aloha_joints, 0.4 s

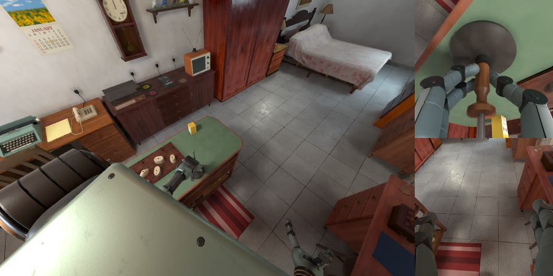R joints -52 0 126 -39 -18 135, 328 -298 244, 85 -18 -50, -23 -97 -3, 126, tips 0 -75 146, 12 74 147, -12 74 147. L joints -8 5 84 -4 -56 -62, 432 297 61, 34 16 -93, -41 91 1, 11, tips 0 14 145, 12 -14 146, -12 -13 146. Torso joints 830. Base. Head 30 52. Camera 115 13 907, 53 32 -78, 50 -87 -1
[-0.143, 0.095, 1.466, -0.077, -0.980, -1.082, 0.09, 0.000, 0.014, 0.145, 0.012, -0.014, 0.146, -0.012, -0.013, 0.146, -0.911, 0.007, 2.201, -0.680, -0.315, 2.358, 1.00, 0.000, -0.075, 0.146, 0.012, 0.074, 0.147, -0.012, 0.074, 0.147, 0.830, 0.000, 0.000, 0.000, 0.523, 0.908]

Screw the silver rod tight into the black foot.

[-0.141, 0.266, 1.420, 0.466, -0.935, -2.048, 0.00, 0.000, 0.005, 0.142, 0.012, -0.008, 0.144, -0.012, -0.007, 0.144, -0.911, 0.009, 2.201, -0.682, -0.315, 2.361, 1.00, 0.000, -0.075, 0.146, 0.012, 0.074, 0.147, -0.012, 0.074, 0.147, 0.830, 0.000, 0.000, 0.000, 0.522, 0.908]
